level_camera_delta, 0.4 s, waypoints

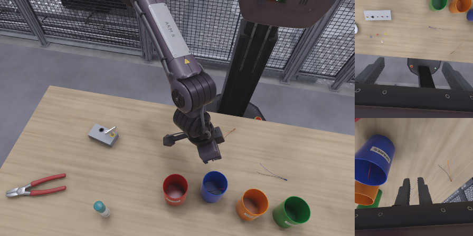R 124 675 301, 39 92 1, -18 6 98, 14. L 459 373 288, 0 100 0, -98 0 18, 110. Camera 782, 2 85 53, 100 -2 0

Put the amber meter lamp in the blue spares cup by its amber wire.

R517556597494480546500 L501501499500500500500
